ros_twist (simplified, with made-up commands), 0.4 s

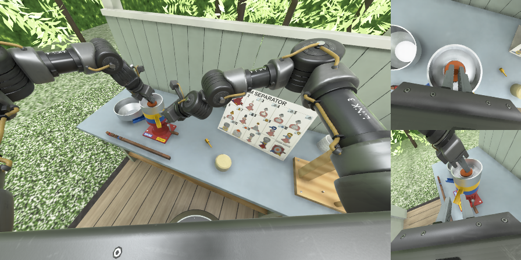R 543 111 1059, 50 65 -57, 79 -61 0, 22. L 681 203 1013, 37 -19 -91, -46 -89 0, 11. Base. Camera 126 -3 1449, 62 -3 -78, -5 -100 0

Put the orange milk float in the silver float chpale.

right_twist: {linear: {x: 0.000, y: 0.000, z: 0.000}, angular: {x: 0.00, y: 0.00, z: 0.00}}
right_gripper: {position: 0.022}
left_twist: {linear: {x: -0.001, y: 0.000, z: 0.009}, angular: {x: 0.00, y: 0.00, z: 0.00}}
left_gripper: {position: 0.000}
cmd_vel: {linear: {x: 0.000, y: 0.000}, angular: {z: 0.000}}
